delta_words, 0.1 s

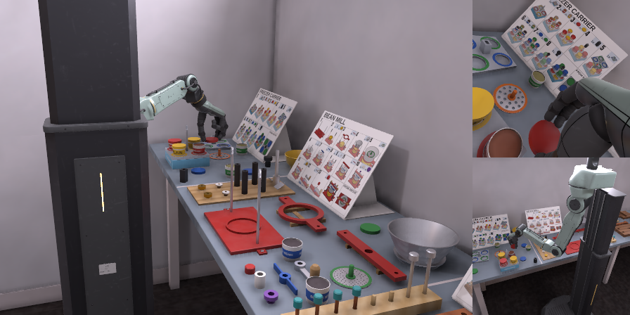R -96 469 1841, 1 100 0, 81 -1 59, 52, tips 19 20 148, 31 91 150, 8 91 150, -13 49 72. Base. Camera 600, 1 29 96, 100 -2 0

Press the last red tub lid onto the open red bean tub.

R left 35 up 13 away 14 ccw 4 close 15t501506499i500496500m500498499r500500500 B500500500
